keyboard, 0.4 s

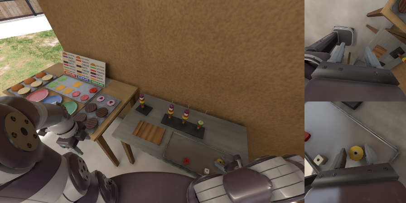R 457 874 260, -28 72 64, 91 -1 42, 57. L -309 525 227, 0 100 0, 10 0 99, 60. Base. Camera 908, 0 73 68, 100 0 0

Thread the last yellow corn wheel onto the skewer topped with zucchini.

R> a1 f2
